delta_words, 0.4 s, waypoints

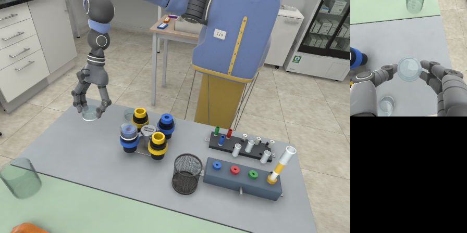R -279 540 650, -15 93 -34, -91 0 42, 50, tips 0 -36 176, 15 37 178, -15 36 178. Base. Camera 1549, 6 64 76, 100 -9 0

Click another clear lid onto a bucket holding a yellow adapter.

R right 148 up 57 away 7 tipaway 1 ccw 4 close 15t500524493i500480495m500480495 B500500500
